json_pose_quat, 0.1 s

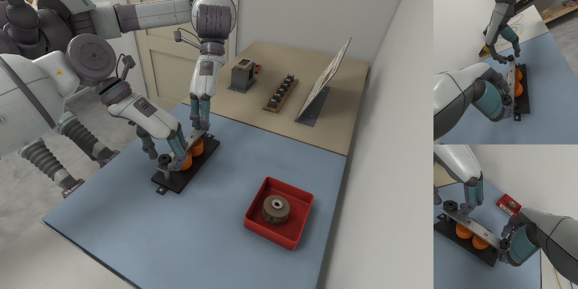R 701 -91 947, -1 -1 -100, 100 9 -1, 38, tips 21 29 153, 34 86 154, 9 88 154. L 702 90 947, -1 1 -100, -42 91 1, 38, tips 21 -29 153, 34 -88 155, 9 -87 154. Base. Camera 1019 -399 1373, -36 65 -67, 87 49 0
{"right": {"position": [0.701, -0.091, 0.947], "rotation": [0.001, 0.676, 0.737, -0.008], "gripper": 0.038, "thumb": [0.021, 0.029, 0.153], "index": [0.034, 0.086, 0.154], "middle": [0.009, 0.088, 0.154]}, "left": {"position": [0.702, 0.090, 0.947], "rotation": [0.004, 0.215, -0.977, -0.007], "gripper": 0.038, "thumb": [0.021, -0.029, 0.153], "index": [0.034, -0.088, 0.155], "middle": [0.009, -0.087, 0.154]}, "base": [0.000, 0.000, 0.000]}

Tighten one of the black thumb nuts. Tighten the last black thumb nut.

{"right": {"position": [0.703, -0.091, 0.947], "rotation": [-0.003, 0.539, 0.842, -0.001], "middle": [0.009, 0.087, 0.154]}, "left": {"position": [0.703, 0.089, 0.947], "rotation": [0.001, 0.379, -0.926, -0.003], "index": [0.034, -0.087, 0.155]}}
